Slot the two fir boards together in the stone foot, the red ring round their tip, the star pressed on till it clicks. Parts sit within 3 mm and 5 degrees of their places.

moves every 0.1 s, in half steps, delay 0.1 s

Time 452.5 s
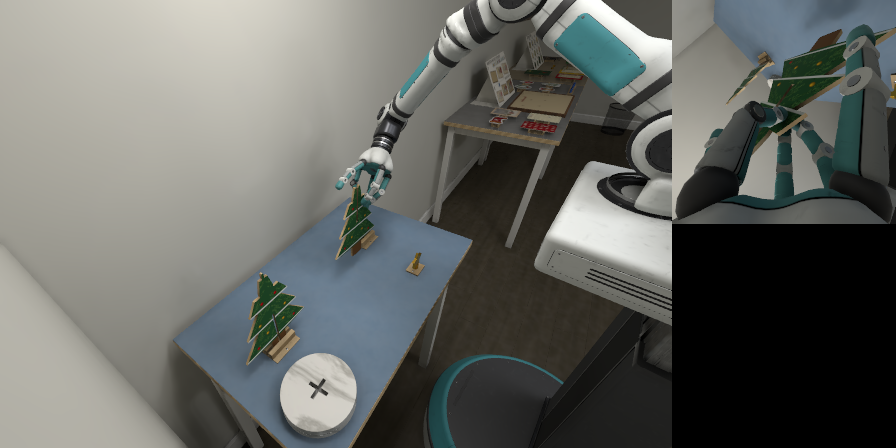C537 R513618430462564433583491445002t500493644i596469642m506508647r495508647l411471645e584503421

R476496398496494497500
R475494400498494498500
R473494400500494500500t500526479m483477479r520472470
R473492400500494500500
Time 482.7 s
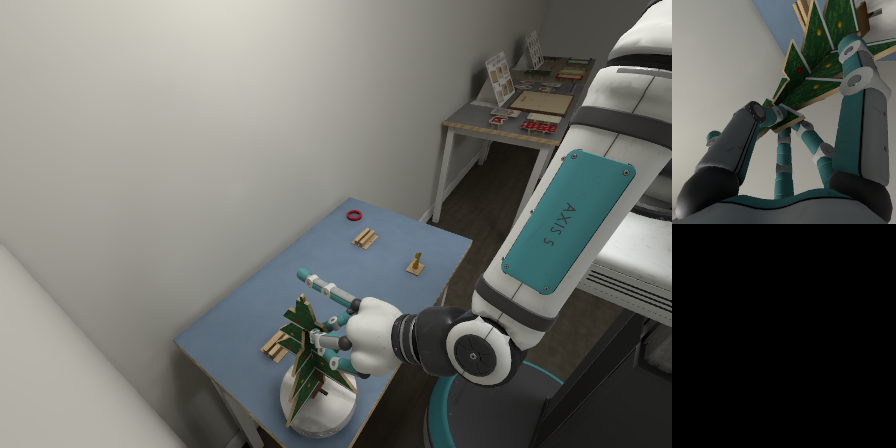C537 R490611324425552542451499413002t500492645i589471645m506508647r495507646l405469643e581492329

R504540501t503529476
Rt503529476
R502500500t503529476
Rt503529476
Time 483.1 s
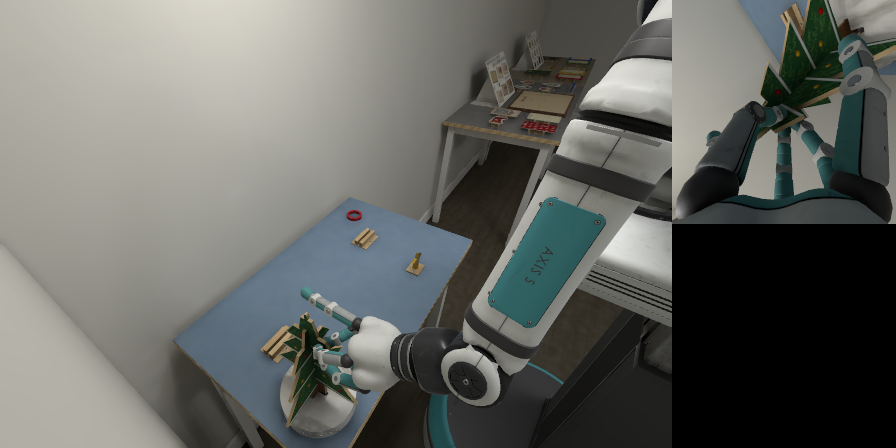C537 R490620324425552542451499413002t500492645i589471645m506508647r495507646l405469643e577498326

R502498502t504529476
R502500502500498500500t504529476r519468464
R502504502t504529476
R502506502498498498500t504529476
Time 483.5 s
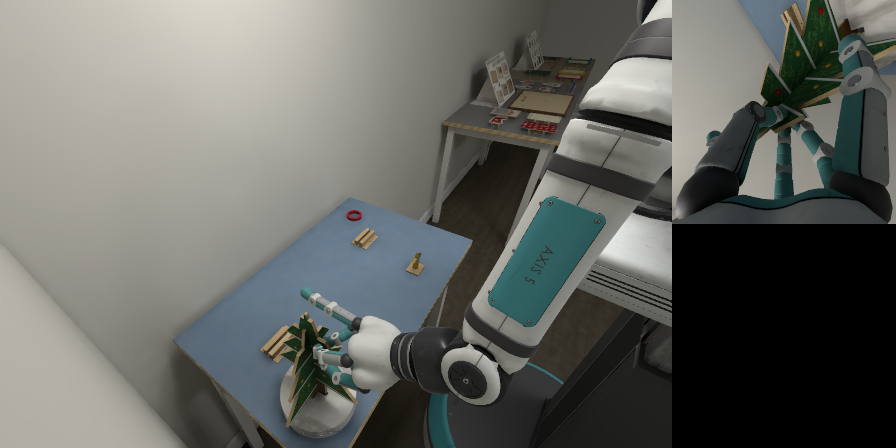C537 R490620324425552541451499413002t500492645i589471645m506508647r495507646l405469643e577498327

R502506502t504529475
R502504502500500500500t504529475
Rt504529475
Rt504529476
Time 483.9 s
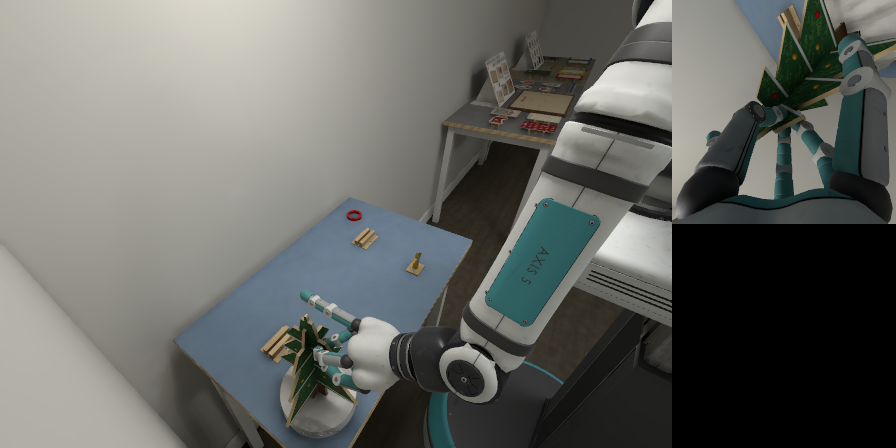C537 R490622325425553540452499412002t500492645i589471645m506508647r495507646l405469643e576499327

Rt504529476
Rt504529476m487484488
R502502500t504529476
R502510500t504529476
R502514500t504529476m487484487
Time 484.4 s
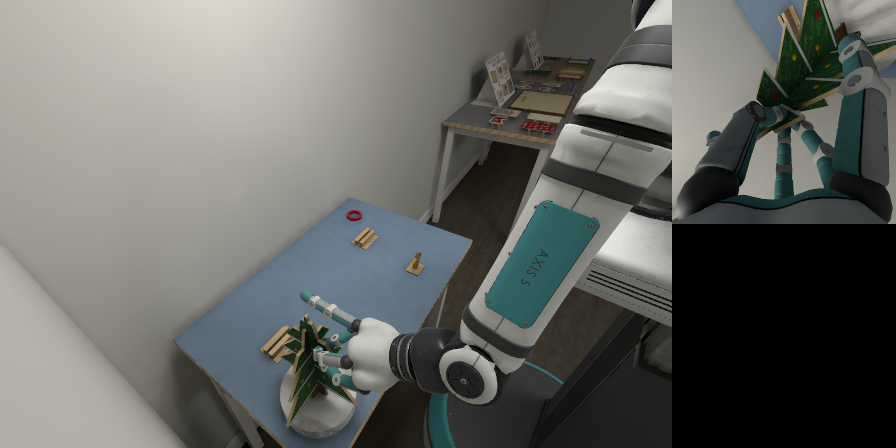C537 R490623324425553540452499412002t500492645i589471645m506508648r495507646l405469643e576500326

R500516500500502500500t504529476
R502512500t504529476
R502504500t504529476
Rt504529476
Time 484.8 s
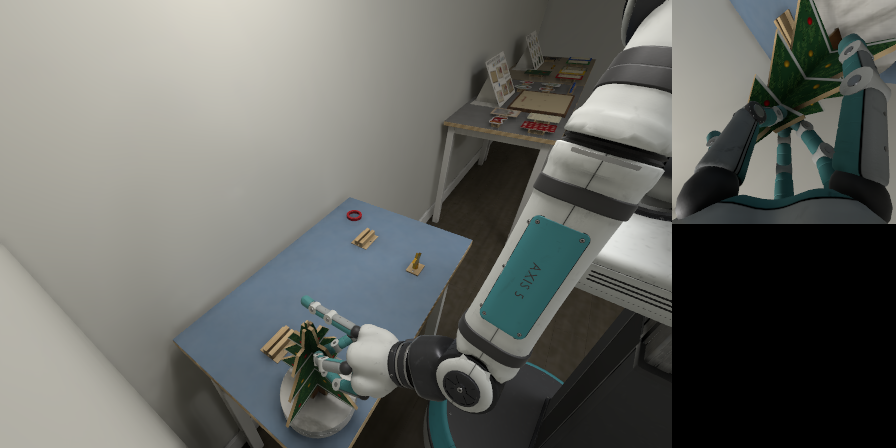C537 R490626324426553541451499413002t500492645i589471645m506508648r495507646l405469643e575502325

Rt504529476
Rt504529476
Rt504529476
R502500500t502516489m493492494r511481484l498499499
Rt500501500m500499500r500499500l499500500
R502502502t500499500m501500500r500501500
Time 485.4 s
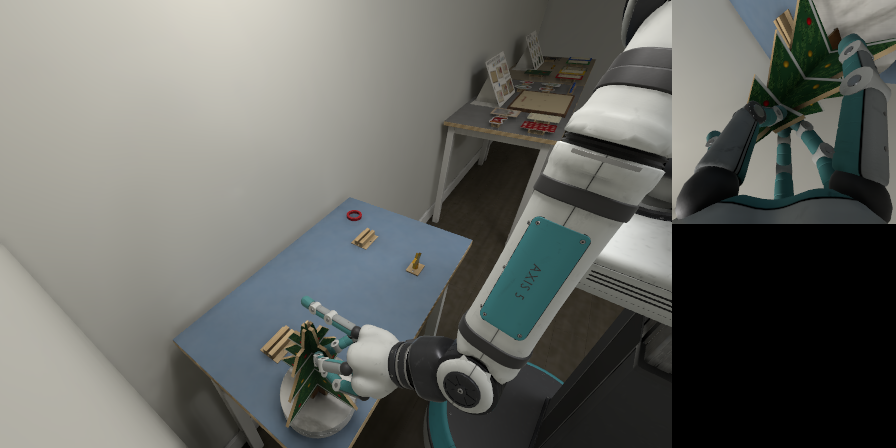C537 R490626324426553541451499413003t500491646i589471645m506508648r494508646l404469643e575502325

Rm501500500
Rt500500499m500500499r500500499
Rt500500499i502500499m500501499r500500499l498499499
Rt500495500i506498497m503505499r498503499l495498496
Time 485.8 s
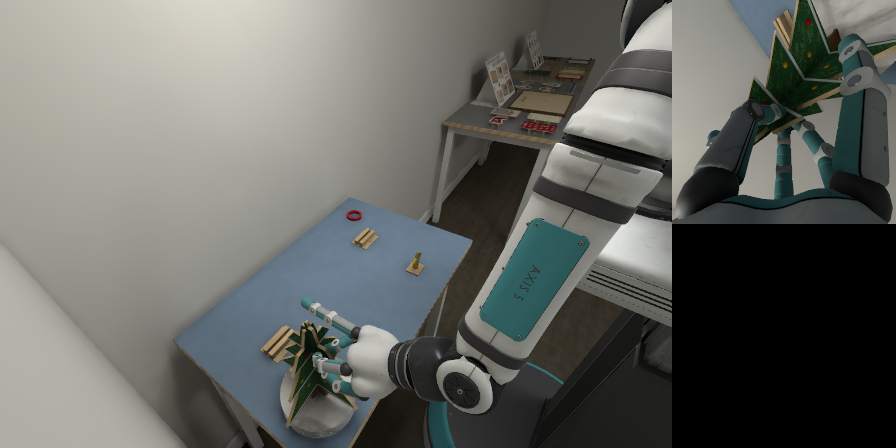C537 R490626324426553541451499413007t500489646i589471645m508510648r493509647l406470644e575502325

Rt500489500i513496492m505507499r496506500l490497493
Rt500486500i516495490m506508499r494509500l486495490
Rt500488501i513496491m506509500r493510501l487496490
R516488493t500489501i510496492m506509500r493510501l493498494
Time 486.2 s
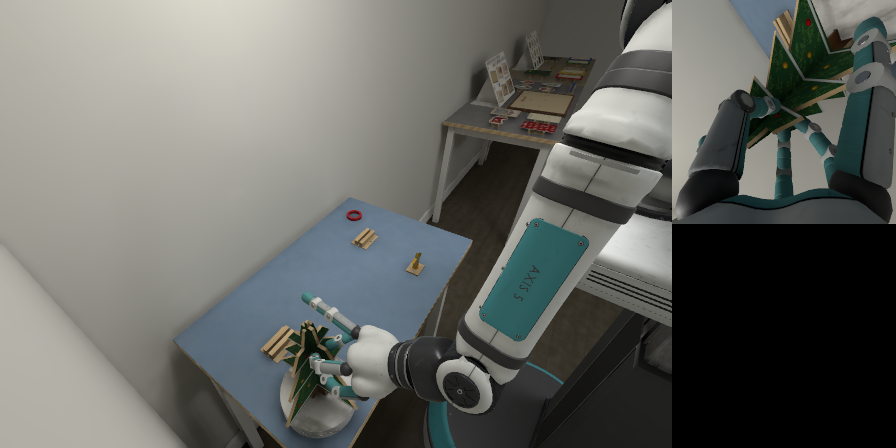C537 R490626324426553541451499413026t500477646i604466637m512517647r489516646l394466636e575502325

R540470481t500490501m507509500r493510500l496499496
R560454482500500498500t500489500i506498494m507510500r493510500l497499497
R571450503498502489500t500489500i504499496m507510500r493510500l497499497
R565460536495506483500t500489500i504499496m507510500r493510500
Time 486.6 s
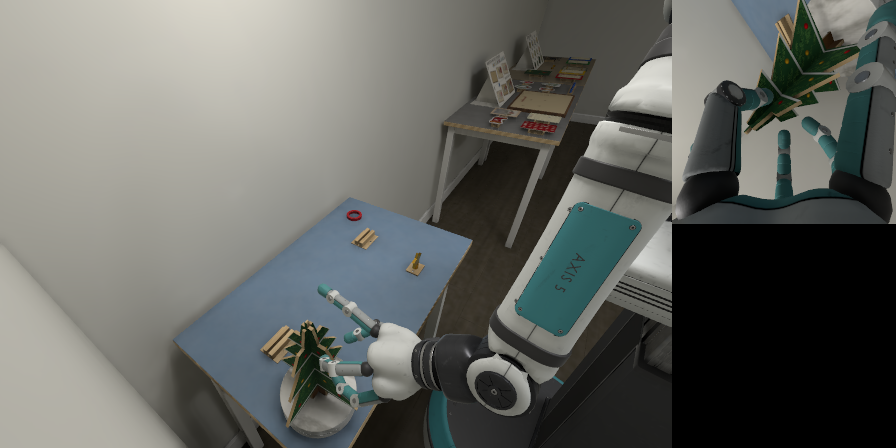C537 R501619322427555541451500413057t500462647i609464632m521529647r479529647l388464630e583493326

R549478576494510477500t500489500i502499498m507509500r493510500
R536494602495512473500t500491500m506508500r493509500
R529504611493514470500m504506500
R525508610493518472500t500498500i504499496
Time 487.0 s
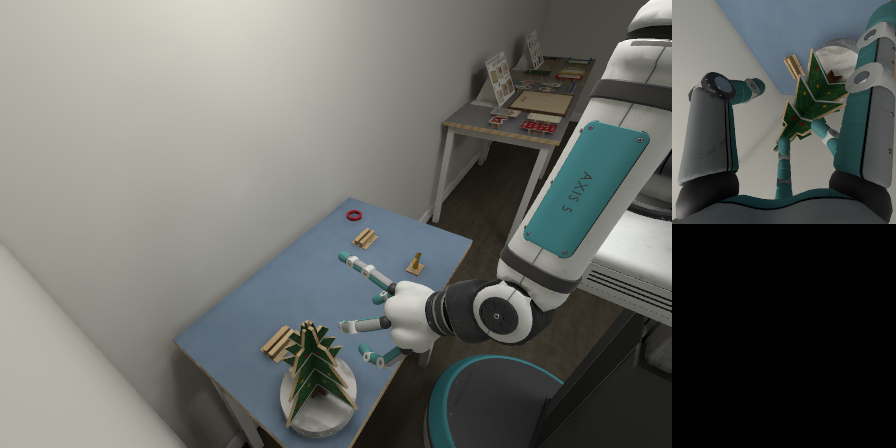C537 R509617338440567543446505416080t500451647i609464633m528538647r472539647l387464629e587485335

R519512609494520477500r499501500
R515516610496520477500
R509516609496522479500i503499498
R504518611495522481500
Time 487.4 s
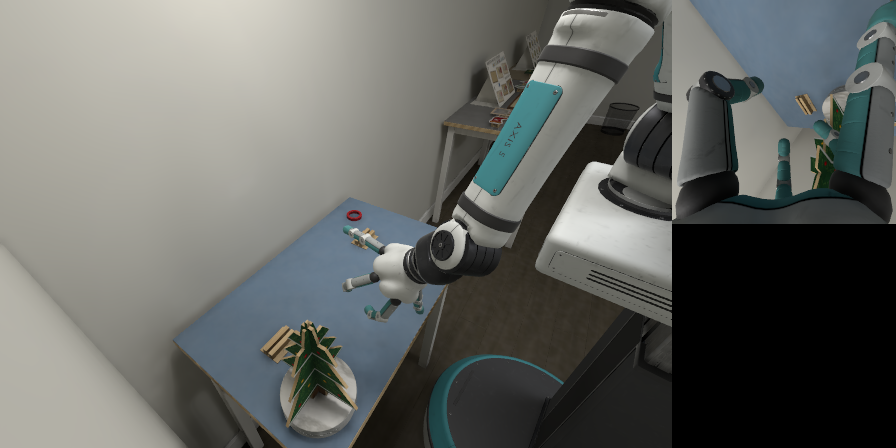C537 R513620361459578547436512424084t500450647i609464632m529540647r471540647l387464629e585481347

R500520610495522481500i503499497
R496522609497522483500
R493522608497524483500
R491524608495524485500
